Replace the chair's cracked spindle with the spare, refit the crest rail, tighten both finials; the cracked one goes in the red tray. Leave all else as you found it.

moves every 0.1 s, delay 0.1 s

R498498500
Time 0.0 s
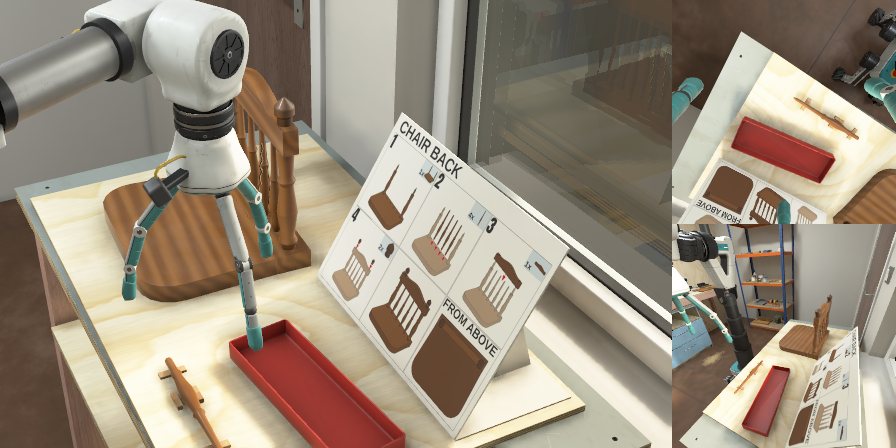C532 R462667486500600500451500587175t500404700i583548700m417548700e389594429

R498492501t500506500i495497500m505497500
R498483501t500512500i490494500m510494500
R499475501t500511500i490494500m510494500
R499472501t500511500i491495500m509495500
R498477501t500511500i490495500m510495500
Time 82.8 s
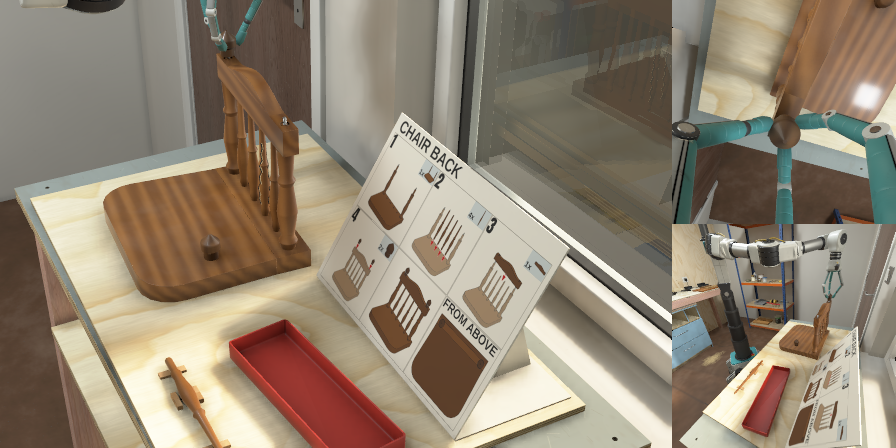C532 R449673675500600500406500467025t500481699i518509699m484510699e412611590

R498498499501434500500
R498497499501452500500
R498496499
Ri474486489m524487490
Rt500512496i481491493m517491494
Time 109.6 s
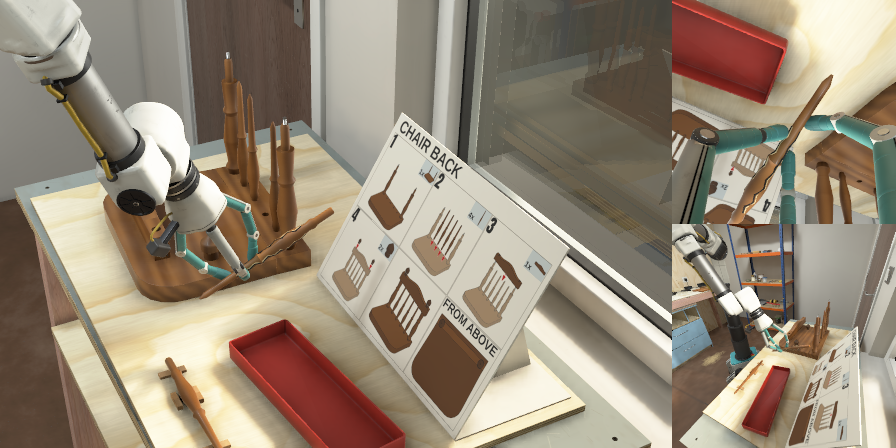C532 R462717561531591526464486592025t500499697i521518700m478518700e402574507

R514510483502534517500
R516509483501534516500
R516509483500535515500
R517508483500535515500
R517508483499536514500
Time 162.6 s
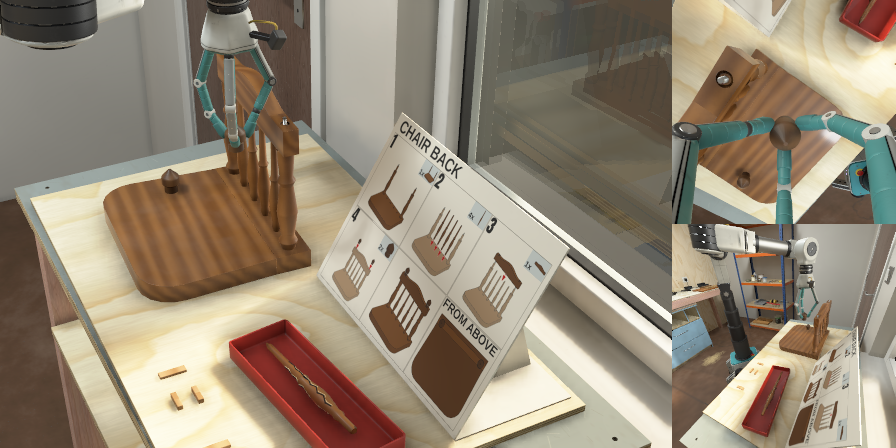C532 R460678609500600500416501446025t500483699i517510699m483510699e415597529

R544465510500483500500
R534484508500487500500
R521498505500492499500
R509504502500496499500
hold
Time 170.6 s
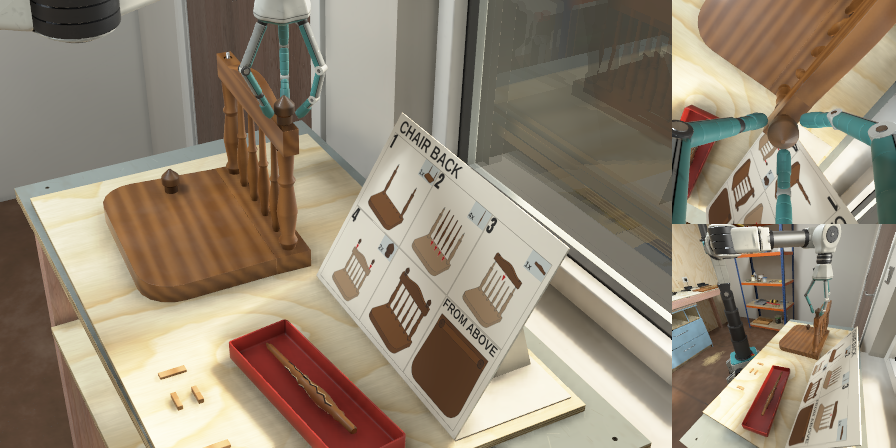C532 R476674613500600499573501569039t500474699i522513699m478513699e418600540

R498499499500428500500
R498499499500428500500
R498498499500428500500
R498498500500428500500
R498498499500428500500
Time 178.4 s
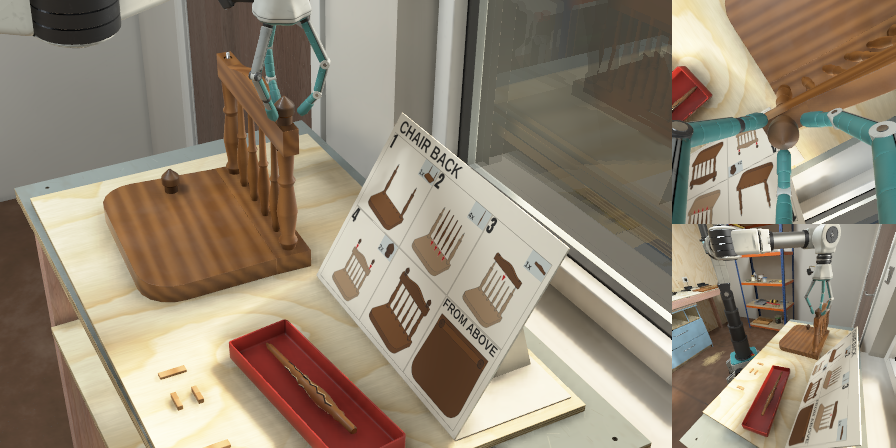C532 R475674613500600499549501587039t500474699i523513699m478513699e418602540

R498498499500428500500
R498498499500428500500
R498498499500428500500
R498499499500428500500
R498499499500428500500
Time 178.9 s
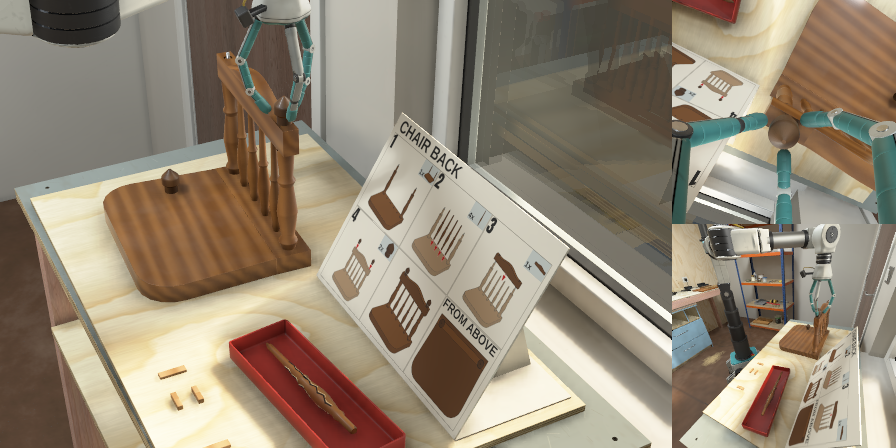C532 R475674613500600499452501588039t500474699i523513699m478513699e418601540

R498498499500428500500
R499498499500428500500
R499498499501428500500
R498498499501428500500
R498498499500428500500
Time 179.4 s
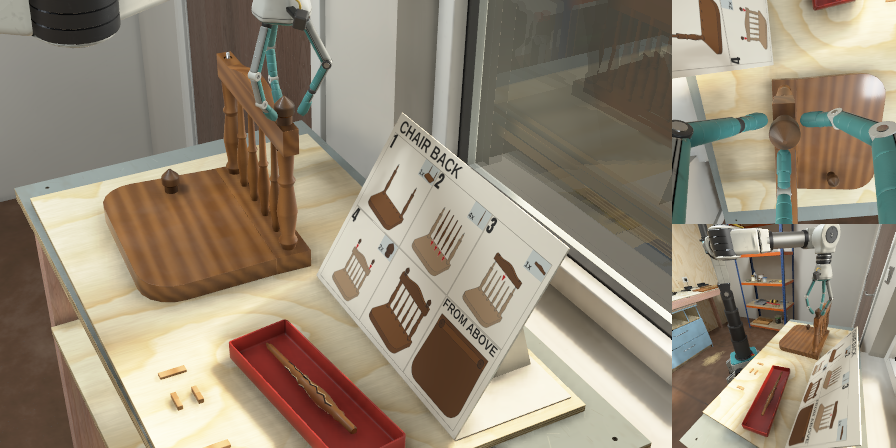C532 R476674613500600500400500505039t500474699i523513699m478513699e418601540

R498498499500428499500
R498499500500431499500
R498499499500450500500
R498498499500472500500
hold
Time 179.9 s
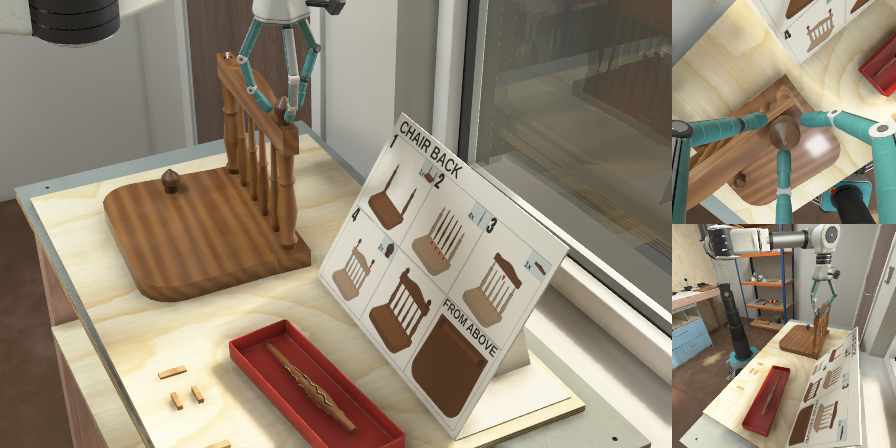C532 R475674613500600500434500425039t500474699i523513699m478513699e417601539

hold
hold
hold
R498498499501501500500t500504500i496498500m504498500
R498498499501502500500
R498498499500503500500t500504500i496498500m504498500
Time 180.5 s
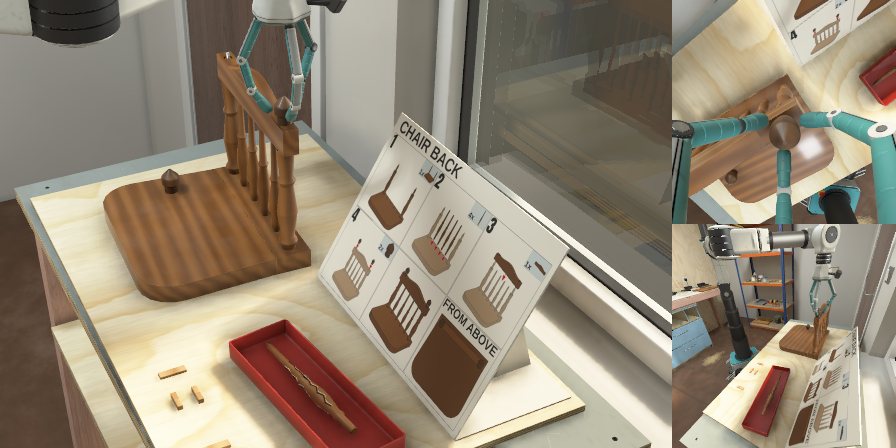C532 R475674613500600501437500422032t500477699i520511699m481511699e417601539

R498498499500507500500t500504500i496498500m503498500
R499498500500525500500t500504499i495497498m506496498
R499498500500546500500t500510497i485492495m515491495
R498498499500561500500t500517494i476487491m524485490
R498498499500568500500t500517493i474487489m525484489
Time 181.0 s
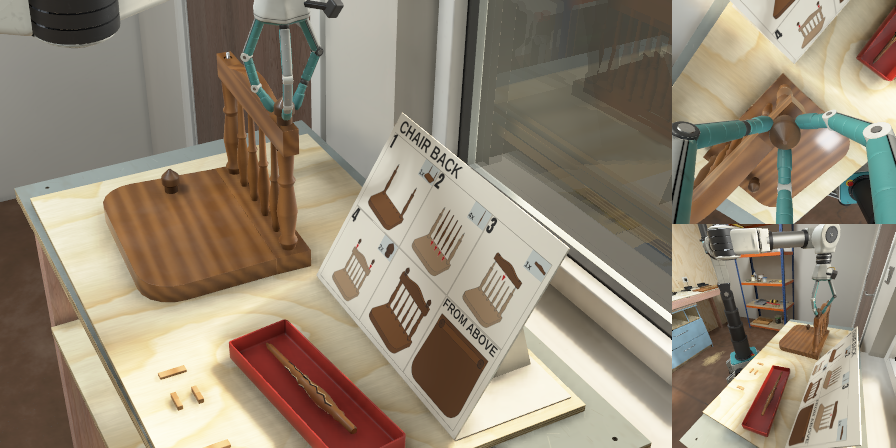C532 R475674613500600500416500446027t500481699i518509699m483510699e417601539

R498498499500571499500t500517494i474488490
R498498499500572500500m523485490
R498498499500572500500
R498498499500572500500e502503505
R498498500500572500500
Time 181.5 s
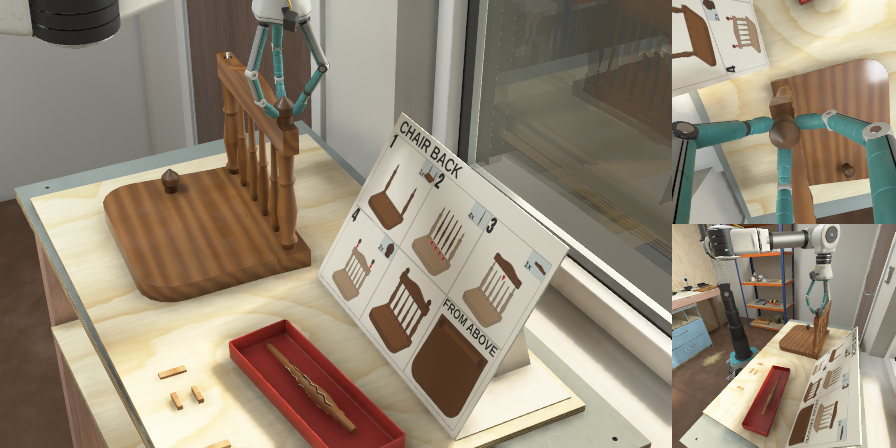C532 R476674613500600500409500541025t500482698i518509699m484510699e417601539

R498498500500571500500
R498498500500571500500
R498498500500572500500
R498498500500572500500i474489490
R498498500500572500500
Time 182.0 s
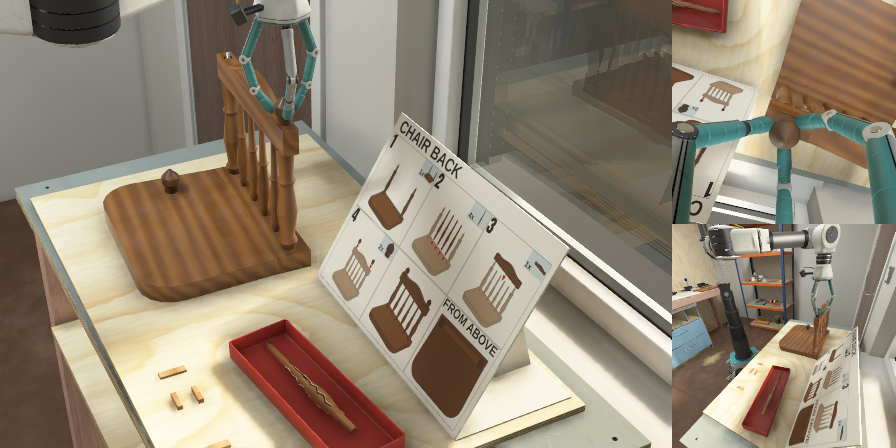C532 R476674613500600500486500599025t500481698i518509699m484510699e418601540

R498498500500572500500
R498498500500572500500
R498498500500572500500
R499498500500572500500
R499498500500571500500
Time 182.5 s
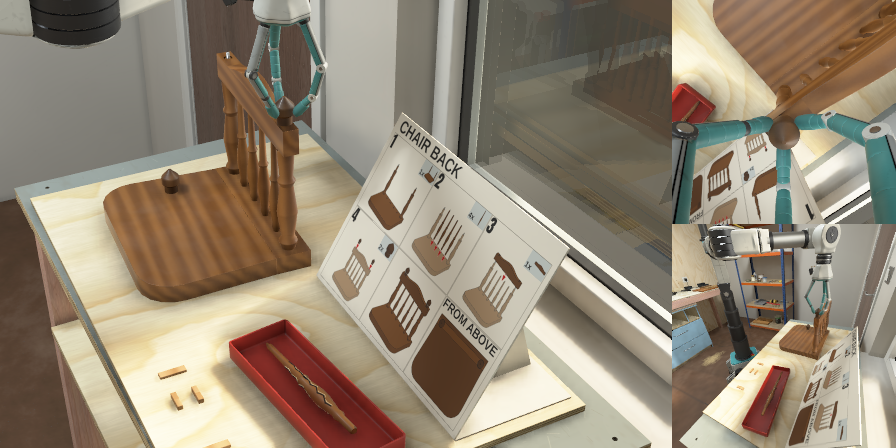C532 R475674613499600500583501556025t500481698i517509699m483509699e418602540

R499498500500571500500
R499498500500572500500
R499498500500572500500i475490490m525487490
R499498500500572500500
R499498500500572499500
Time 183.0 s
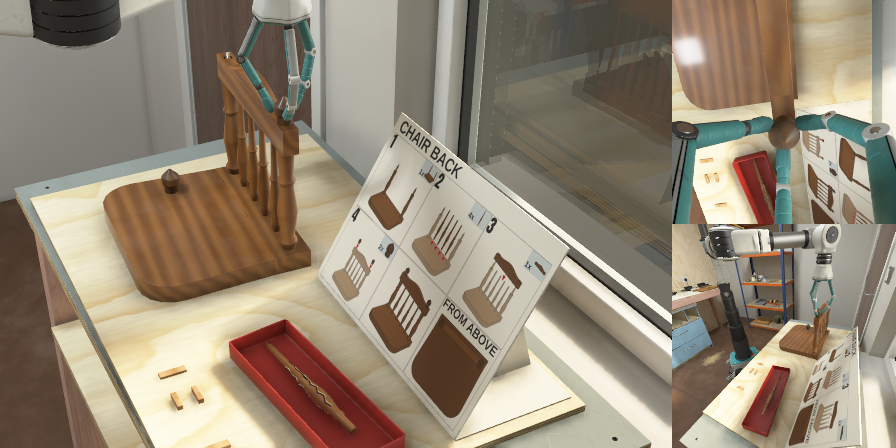C532 R475674613499600500595501469025t500481698i517509699m483509699e418602540

R499498499500572499500
R499498499500572499500
R499498499500572500500
R499498499500568500500
R499498499501549500500
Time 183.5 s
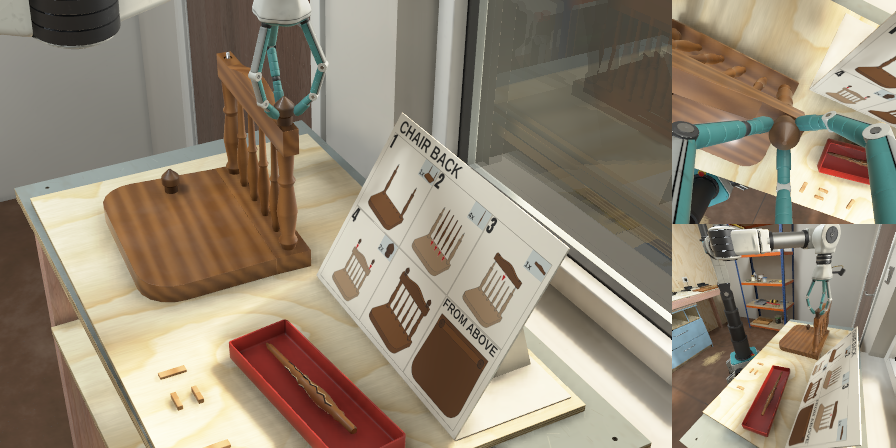C532 R475674613499600500524500403025t500482698i517510699m483509699e418602540

R499498499501528499500
hold
hold
R499498499500501500500
hold
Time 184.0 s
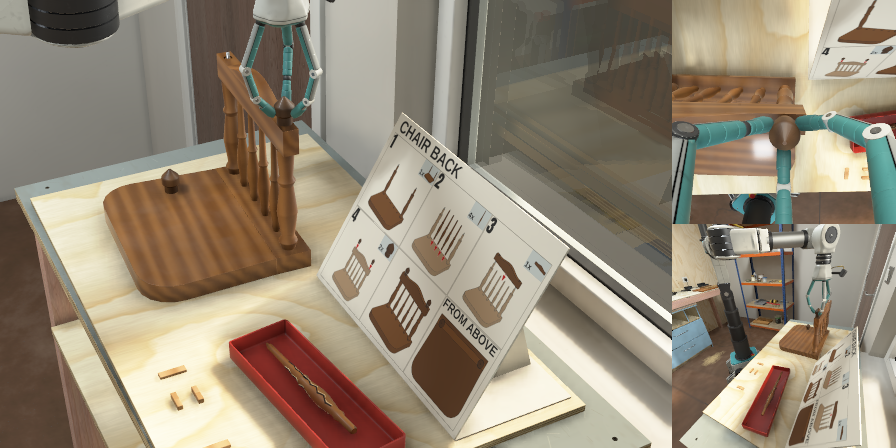C532 R475674613500600501490501400025t500482698i517510699m483510699e417601539

hold
Rt500515495m526487489
R498498499500499500500t500508498i487494496m513493496
R498498499500498500500t500501500i500500501m500500501
R498498499500485500500t500499500i501501500m499500500
R498499499500465500500t500499500i501501500m499501500
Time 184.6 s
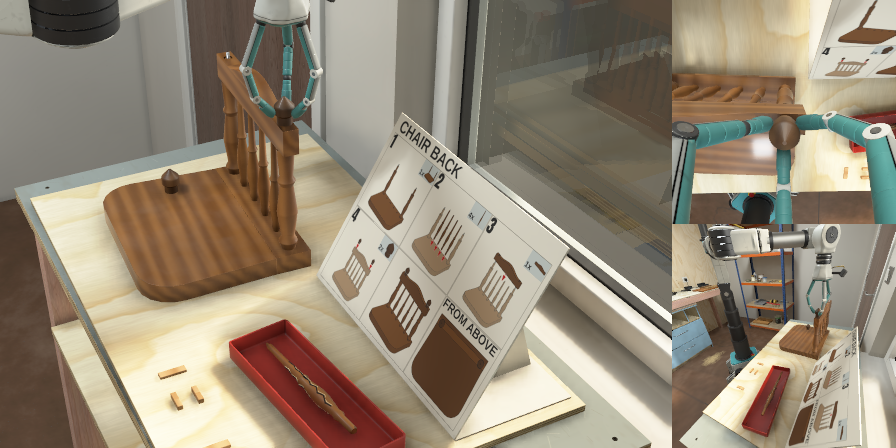C532 R475674613499600500492500400028t500481698i518511700m481510700e418602540

R498499499500446500500t500498499i501500499m499501499
R498499499500434500500t500498500i502501500m499501500
R498499499500430500500t500498500i502501500m499501500
R498499499501428500500i502501500m498502500
R498498499501428500500t500498501i502501500
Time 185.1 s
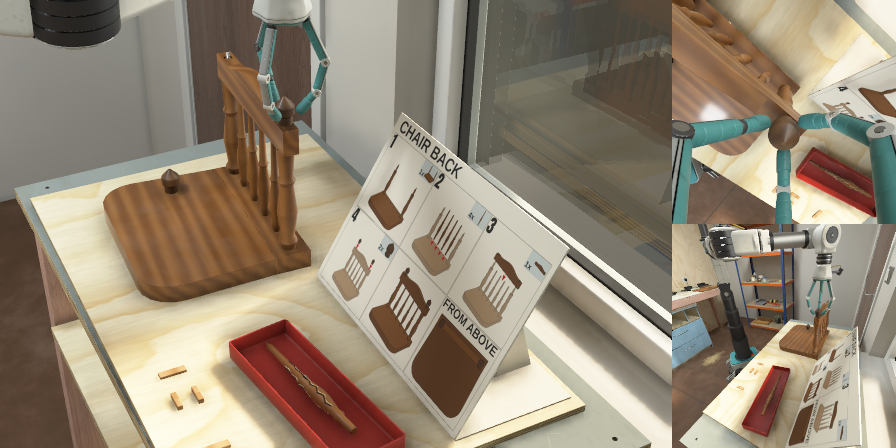C532 R475674613499600500565500424034t500478698i520512699m480511700e418602540

R498498499501428500500t500498501
R498498499500428499500t500498501
R498498499500428499500
R499498500500428500500t500499500
R498498499500428500500t500499500
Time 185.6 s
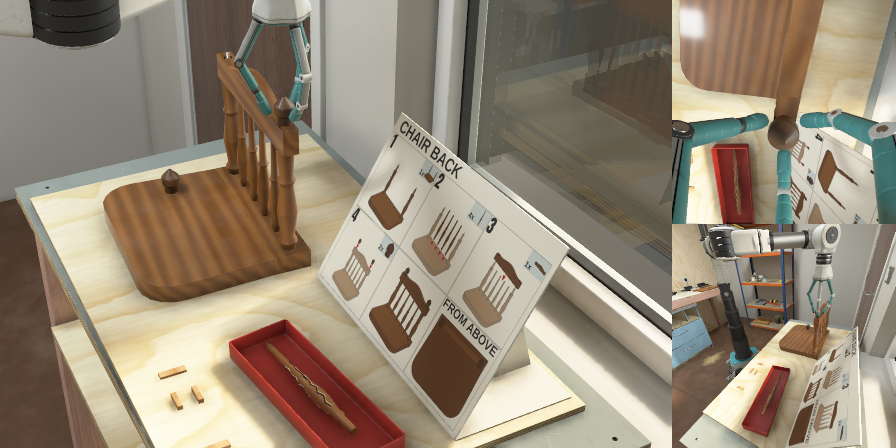C532 R475674613500600500599500515038t500475699i522513699m478513699e418602540

R498498500500428500500
R498498499500428500500
R498498499500428500500
R498499499500428500500
R498499499500428500500
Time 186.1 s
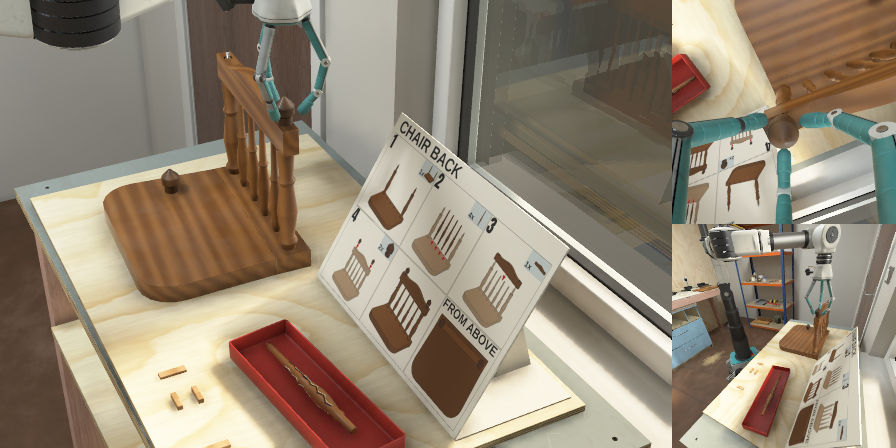C532 R476674613500600499529501596038t500474699i522513699m478513699e418602540

R498498499500429500500
R498498499500429500500
R498498499500428500500
R498499499500428500500
R498499499500428500500
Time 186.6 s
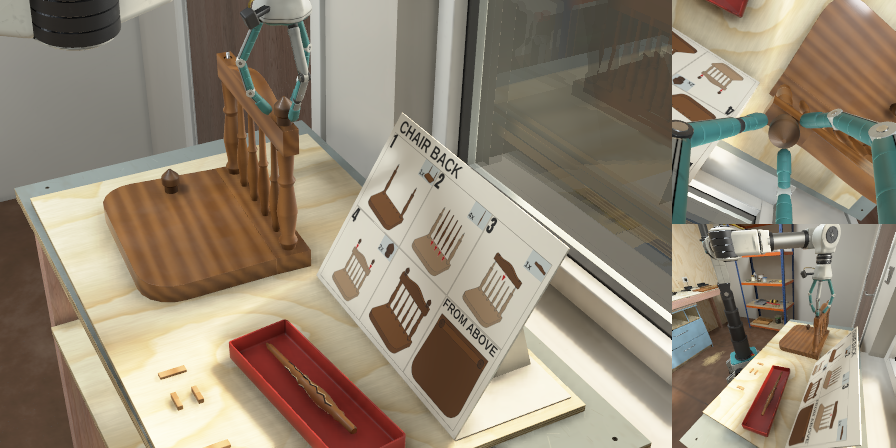C532 R476674613500600500434500576038t500474699i522513699m478513699e418602540

R498498499500428500500
R498498499501428500500
R498498499501428500500
R498498499501428499500
R498498499500428499500
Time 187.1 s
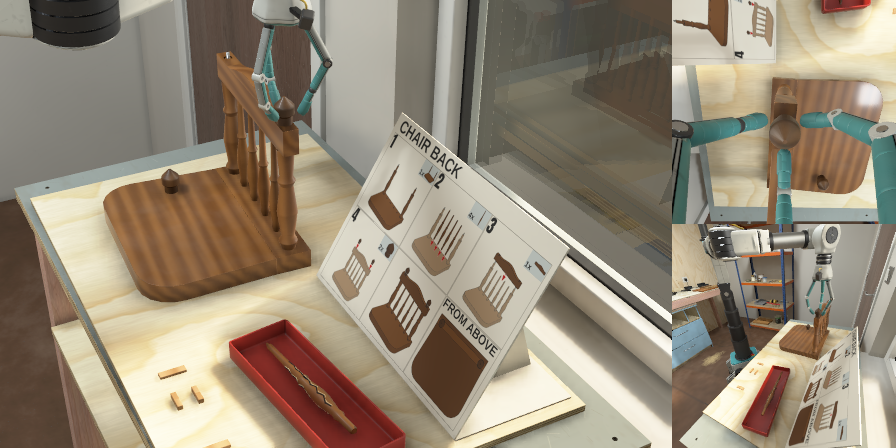C532 R475674613500600500400500494038t500474699i522513699m478513699e417602540

R498498499500428499500
R498498499500440500500
R498498499500462500500
hold
hold
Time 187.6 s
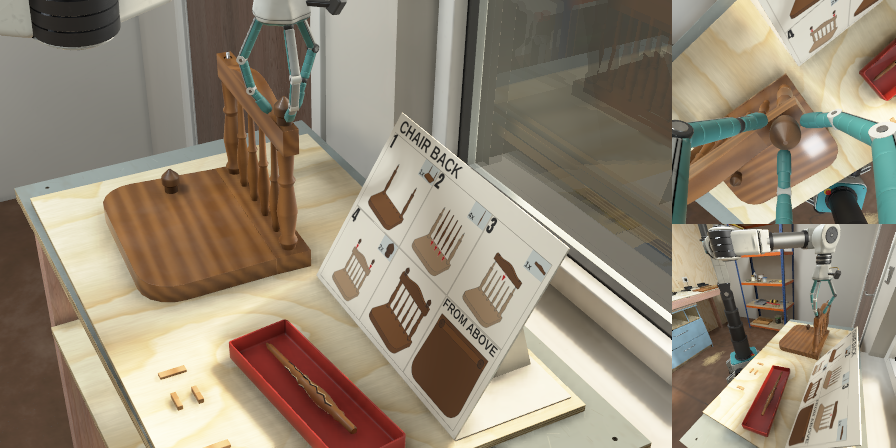C532 R475674613500600500436500423038t500474699i522513699m478513699e417602540

hold
hold
R499498498500501500500t500502500i499499500m502499500
R499498498500502500500t500504500i497498500m504497500
R499498498500503500500t500504500
R498499499500507500500t500504500i497498500m504498500
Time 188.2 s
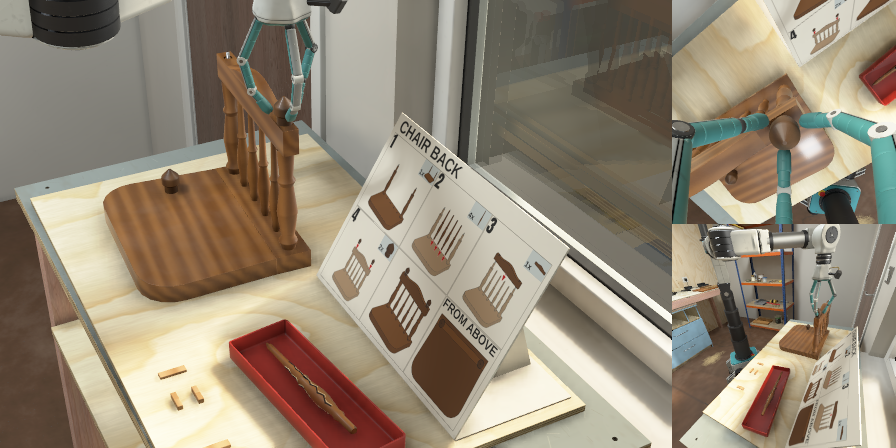C532 R476674613500600500437500422034t500476699i521512699m480512699e417602540

R498499499500525500500t500504500i497498500m501500500
R498499499500545499500t500502499i497498499m505497498
R498499499500561499500t500507497i489494496m512492495
R498498499500568499500t500513496i482491494m518488493
R498498499500571500500t500512496
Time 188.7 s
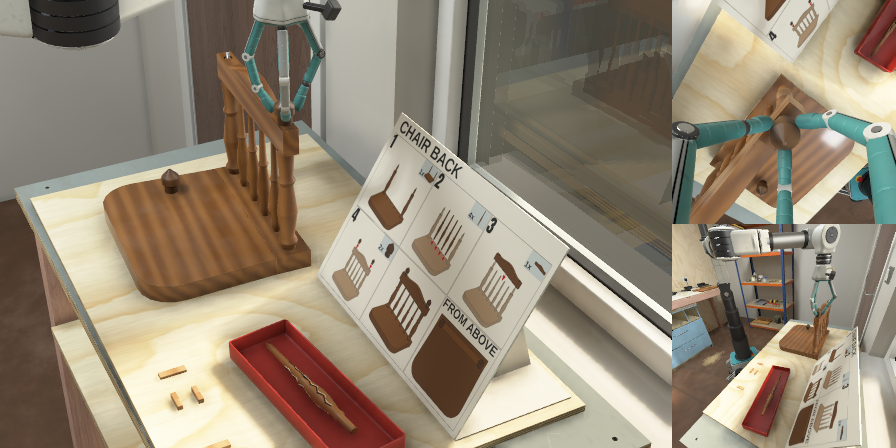C532 R476674613500600500411500454028t500481698i518509699m483511699e417602539

R499498499501572500500i482493494
R498498499501572500500
R498498499500572500500
R498498500500572500500t500511497e501503504
R498498500500572500500
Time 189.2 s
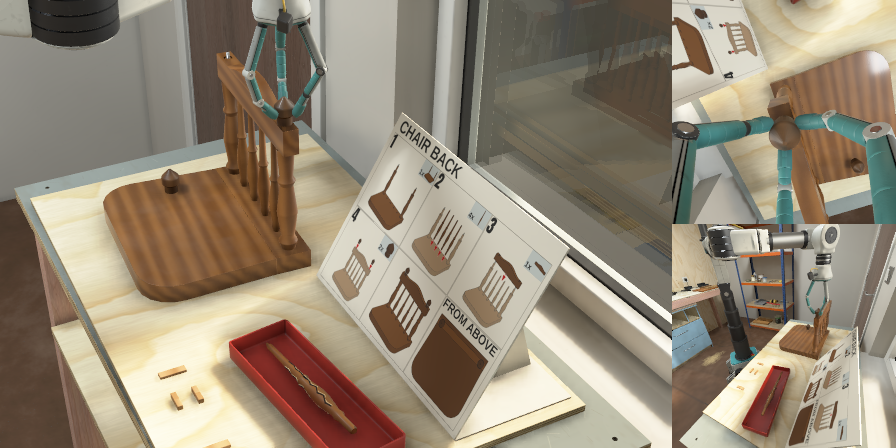C532 R476674613500600500413500550026t500481698i518509699m483511699e417602539

R498498500500571500500t500512496i480493493m517487493
R499498500500571500500t500515495i478492492m519486492
R499498500500572500500t500517495i475491491m522485491
R499498500500572500500t500518494i474490490m523484490
R499498499500572499500
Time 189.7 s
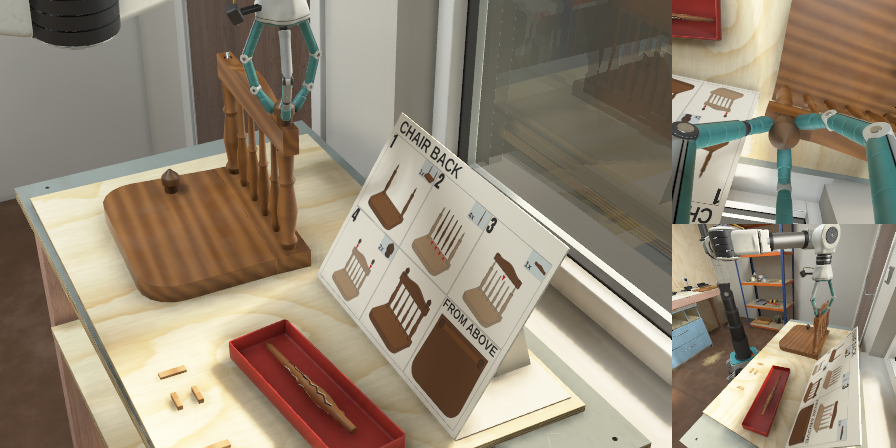C532 R475674613500600499496501600026t500481698i518509698m483510699e418602540

R499498499500572499500
R499498499500572500500
R499498499500572500500
R499498499500572500500
R499498499500572500500
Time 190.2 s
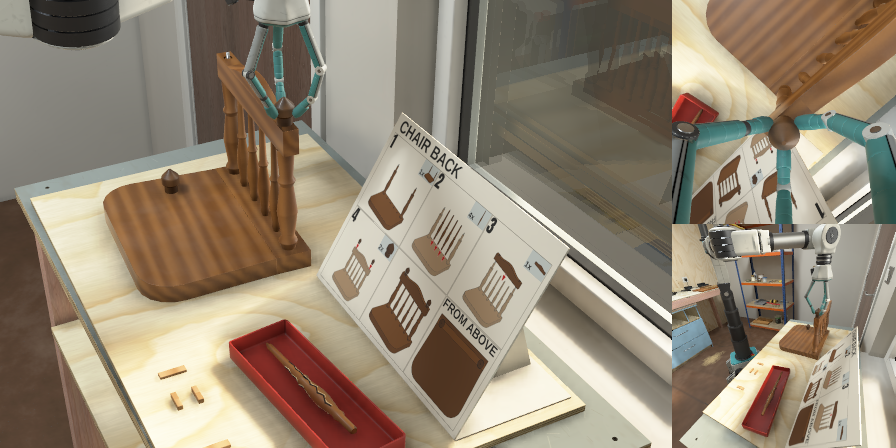C532 R475675613499600499588501547025t500481698i517509698m483509699e418602540

R499498499500572499500
R499498499500572499500
R499498499500572499500
R499498498500571500500
R499498498500571500500
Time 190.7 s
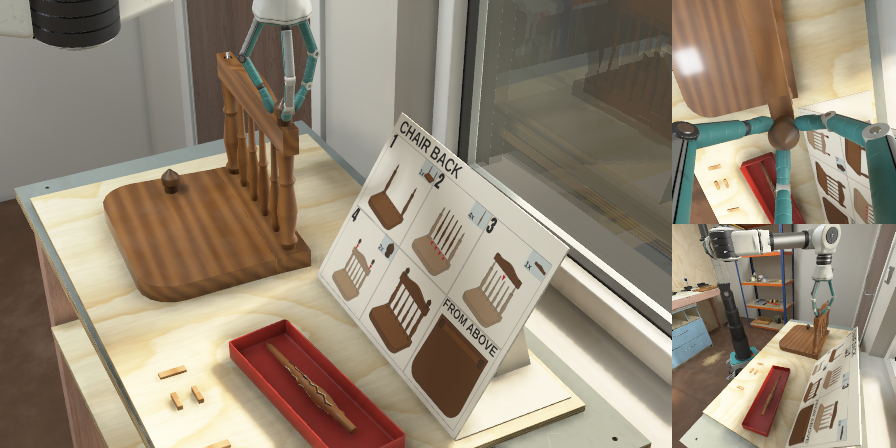C532 R475675613499600500587500450025t500481698i516509698m482509699e418602540

R499498498500572500500t500515495i479493492m521488492
R498498499500572499500t500517495i477492492m524487491
R498498499500568499500t500518494i476490491m525486490
R498498498500549499500
R498498498500528500500t500511497i483494495m518489494
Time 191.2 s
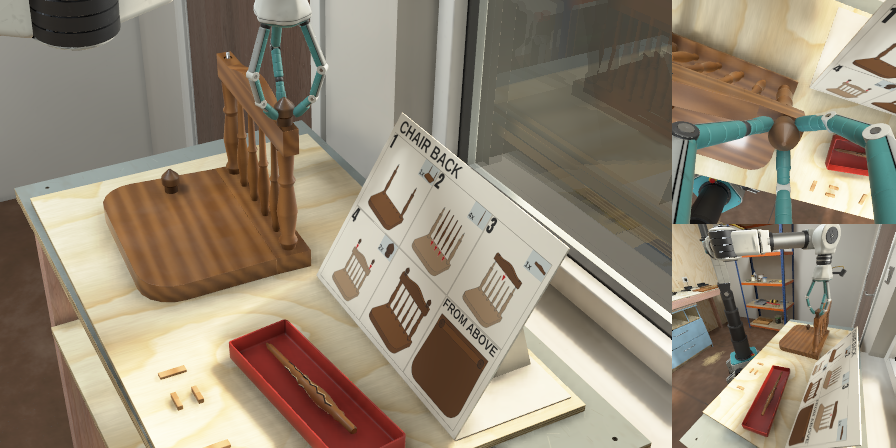C532 R476675613500600500515500401025t500482698i516510698m482510699e418602540

hold
Ri483494494m518490493
hold
hold
R498498499500499500500t500506498i491497497m509495497
R498498499500494500500t500499500i500500501m500500501
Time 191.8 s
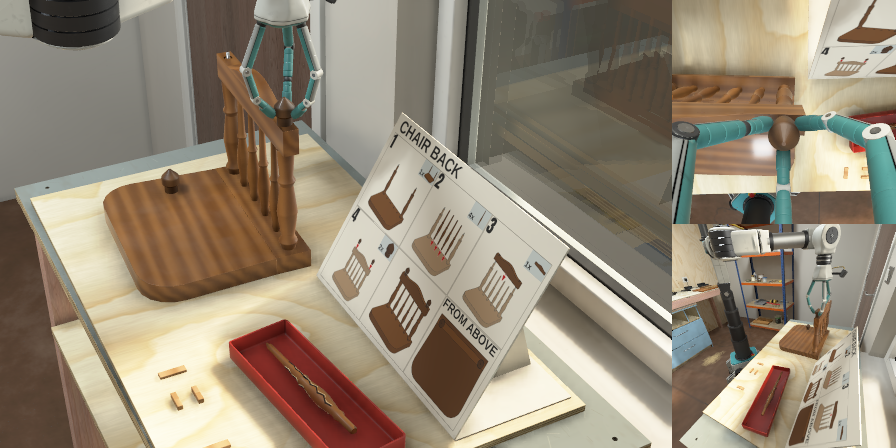C532 R476675613499600500491500400026t500481698i516510699m482510699e418602540

R498498499501475500500i501500500m499500500
R498499499501454500500t500499500i501501500m499501500
R498499499501439499500t500498500i502501499m499501499
R498499499500432499500t500498500i502501500m498502500
R498498499500429499500t500498500i502501500
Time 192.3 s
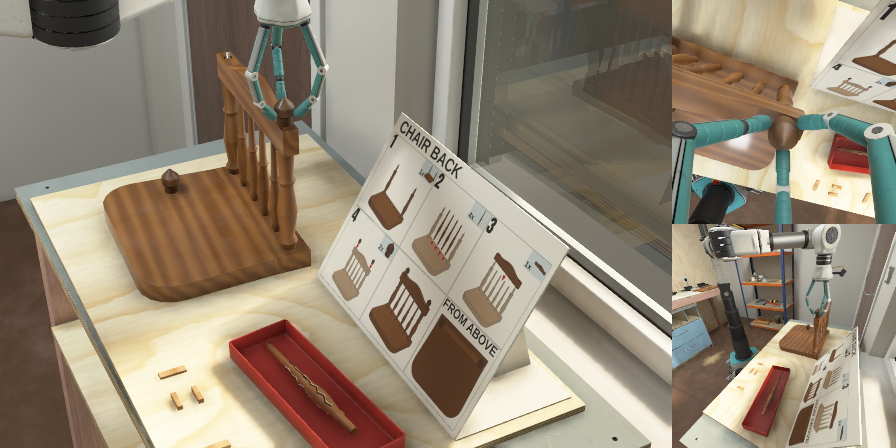C532 R476675613499600500531501405031t500478699i518511699m480510699e417602540

R498498499500428500500t500498500i502501500
R498498499500428500500i502501501m499501500
R498498499500428500500t500498501
R498498499500428500500
R498498499500428500500i501500500
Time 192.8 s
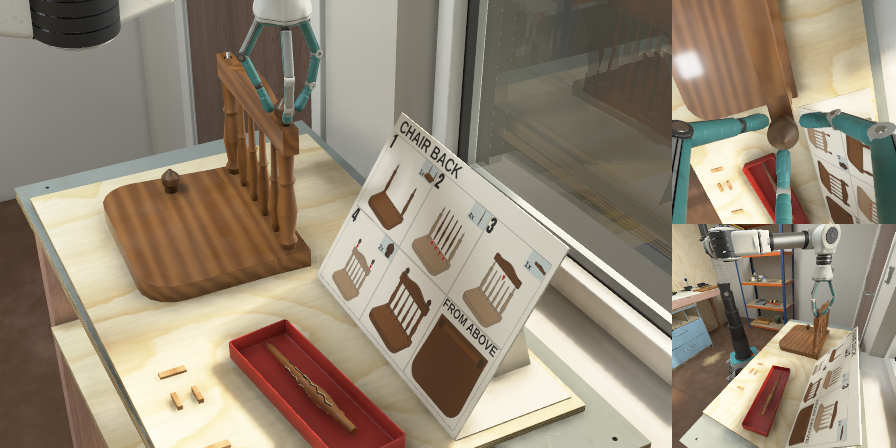C532 R476675613500600500597500475038t500475699i522513700m478512700e417602540

R498498499500428500500
R498498499500429500500
R498498499500429500500e501503504
R498498499500428500500
R498498500500428500500
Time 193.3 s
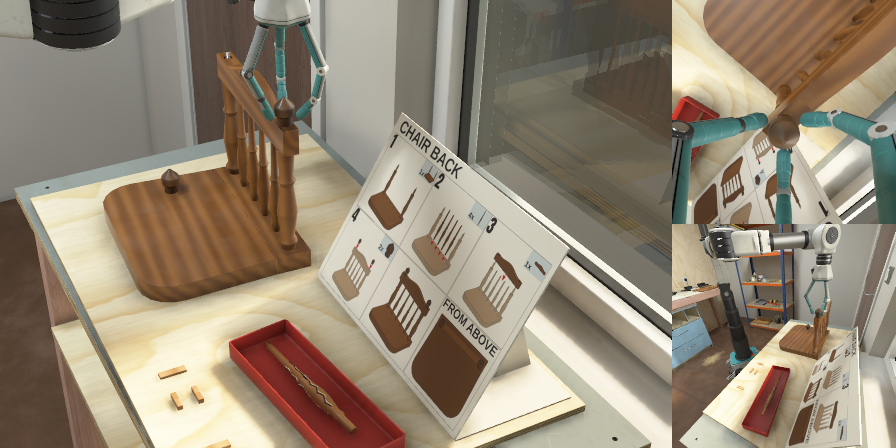C532 R476675613500600499573501569039t500474700i522513700m477512700e418603540

R498498499500428500500
R498499499500428500500
R498499499500428500500
R498499499500428500500
R498498499500428500500
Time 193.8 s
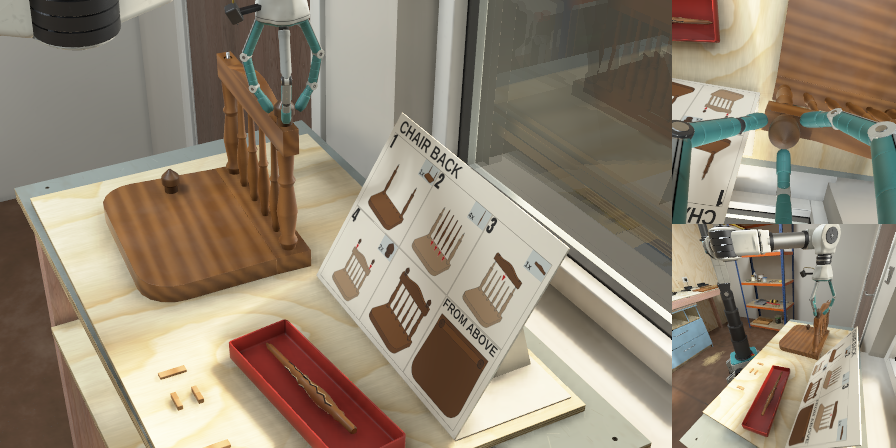C532 R476675613500600499480500598039t500474700i522513700m477512700e418602540

R498498499500428500500
R498498499500428500500
R498498499500428500500
R498498499501428500500
R498498499501428500500
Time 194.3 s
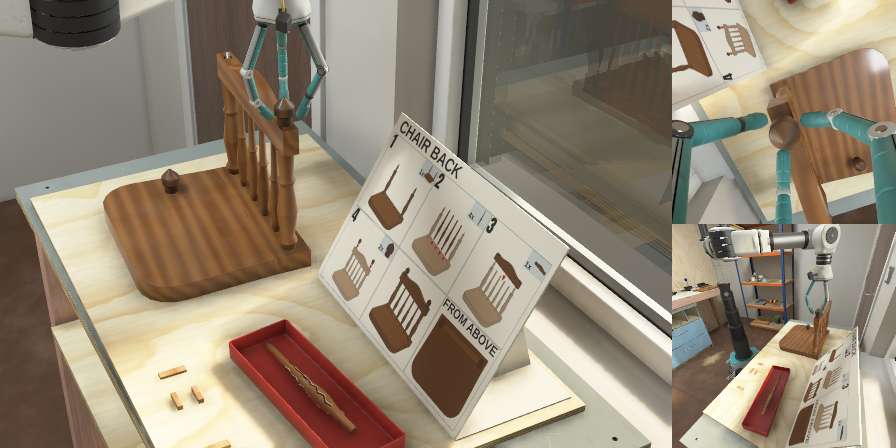C532 R476675613500600500406500534039t500474700i522513700m477512700e418602540

R499498499501429499500
R499498499500429499500
R499498499500432499500
R498498499500450500500
hold
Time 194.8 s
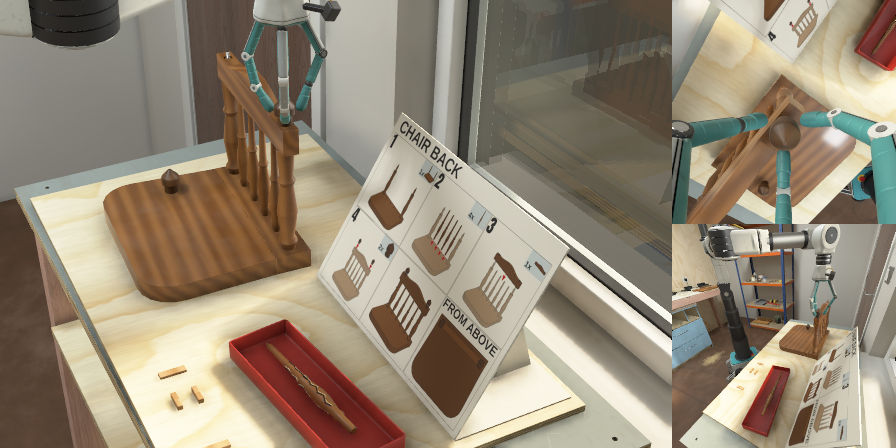C532 R476675613500600500421500439039t500474700i522513700m477512700e417602540

hold
hold
hold
hold
R498498499500501500500t500505500i495497500m505498500
R498498499500502500500
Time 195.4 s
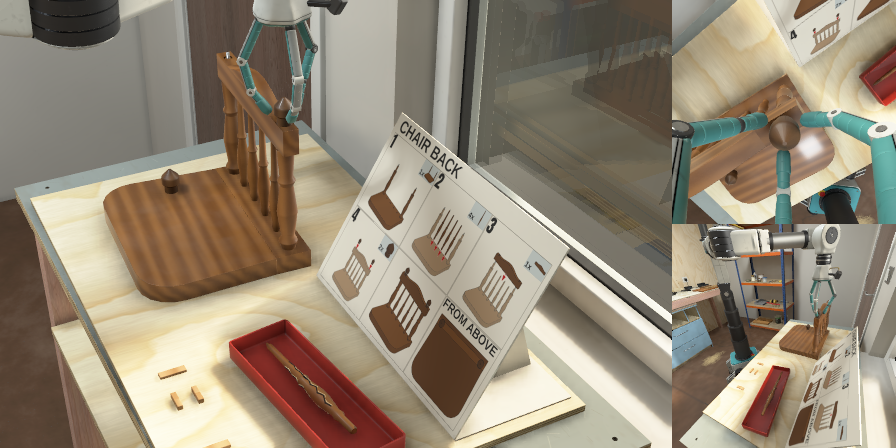C532 R476675613500600500438500422039t500474700i522513700m477512700e417602540

R498498499500503500500t500505500i495497500m505498500
R498498499500507499500t500501500i499500500m501499500
R498498499500526499500t500510496i487493495m513492495
R498498499500547500500t500520493i474485489m525485489
R498498499500563500500t500526490i465481484m534480484
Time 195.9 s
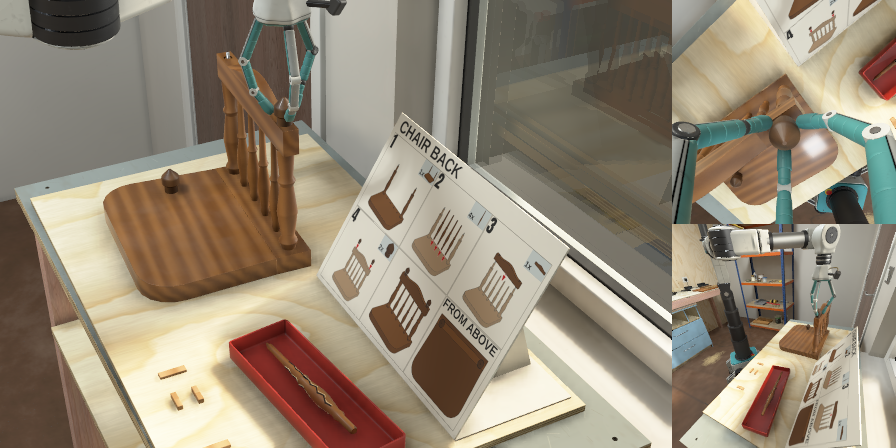C532 R476675613500600500425500433027t500481699i518509699m483511699e417602539

R498498499500570500500
R498498499500572499500m532479484
R498498499500573499500i465483484
R498497499500574500500
R498498499501574500500
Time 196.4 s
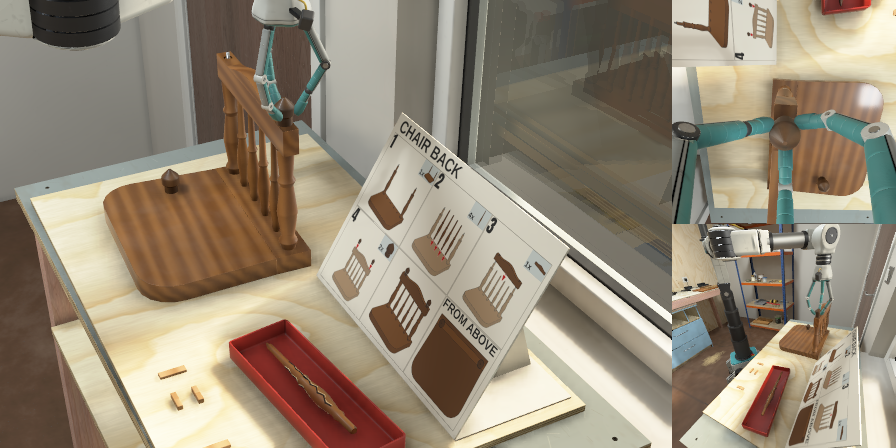C532 R476675613501600500403501525025t500482698i517508699m484511699e417602540

R498498500501574500500e502502504
R498497500500574499500
R498498500500574500500
R499498500500574500500i464484484m531478485
R499498500500574500500
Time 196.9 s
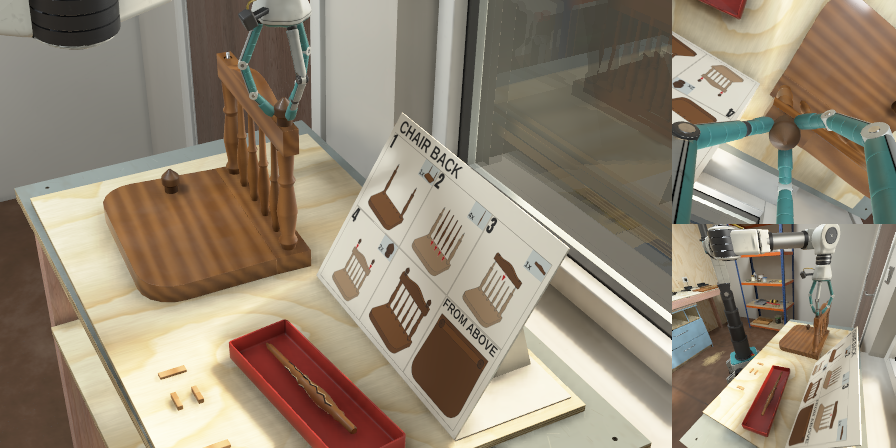C532 R475675613500600499473501596025t500482698i517508699m484511699e418602540

R499498500500571500500
R499498500500559499500
R499498499500545499500i465485484
R499498499500534499500
R500498499500529500500
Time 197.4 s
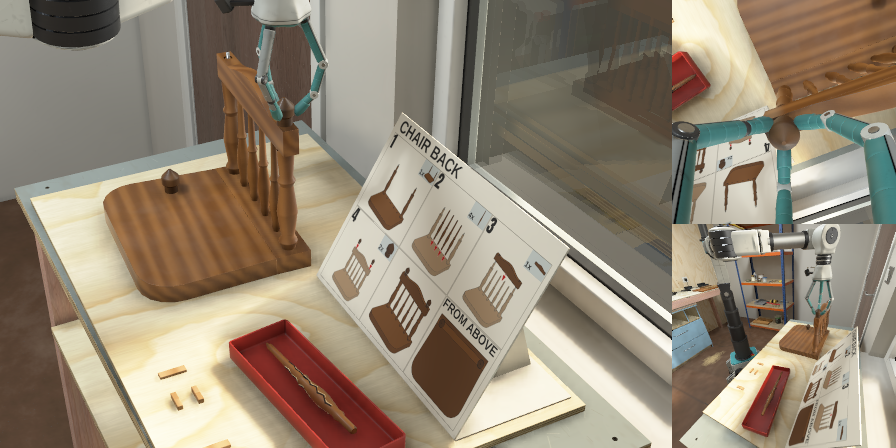C532 R475675613500600499554501584025t500482698i517509699m483510699e418602540

R500498499500527500500
R500497499500527500500
R500497499500527500500
R500498499500527500500
R499498499500526499500
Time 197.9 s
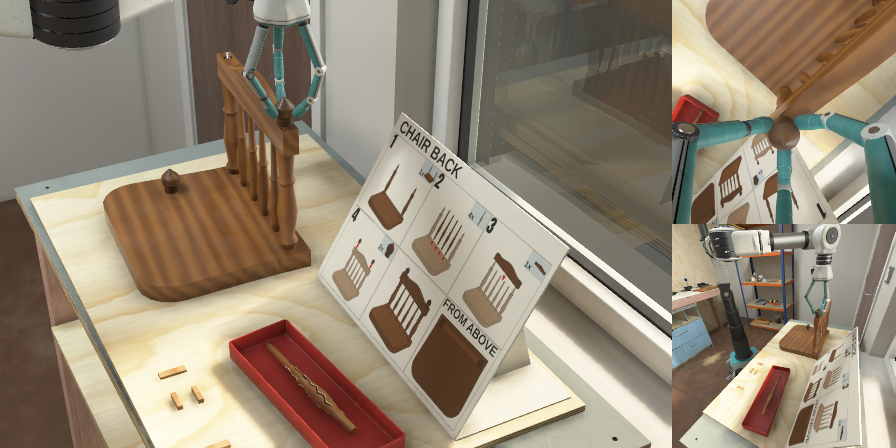C532 R475675613499600499582501557025t500482698i517508699m483510699e418603540

R499497499500526499500
R500497499500526499500
R500497499501527500500i465486484
R500498499501527500500
R500497499500526500500
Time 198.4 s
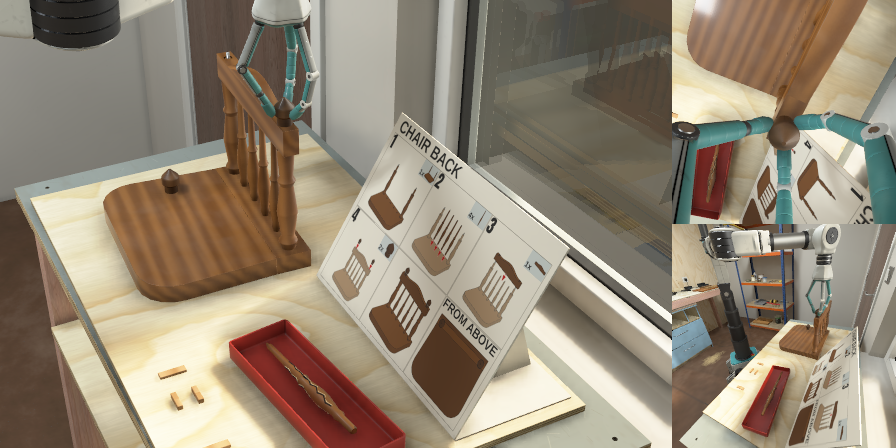C532 R475675613499600499596501527025t500482698i517508699m483510699e418603540

R499497499500521500500
R499497499500516499500
R499497499500511499500
R499497499500510499500
R500498499500509500500i464487484m531478484
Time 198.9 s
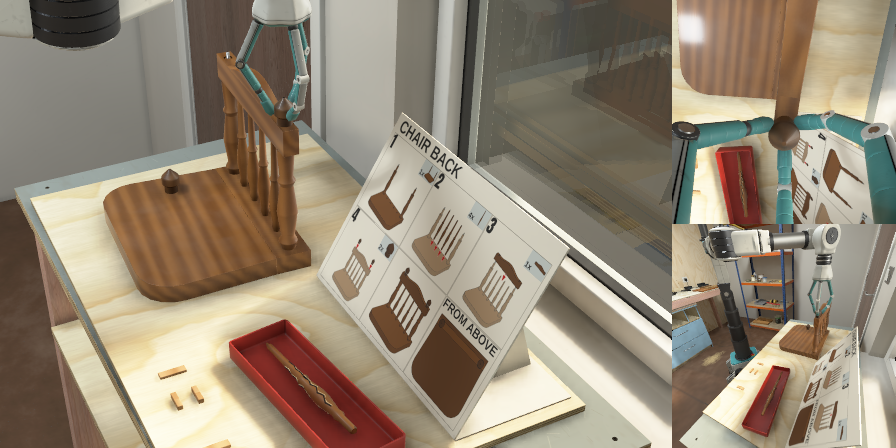C532 R475675613499600500600501499025t500482698i517508699m484510699e418602540

R500497499500509500500
R500497499500509500500
R498499499500499500500
hold
hold
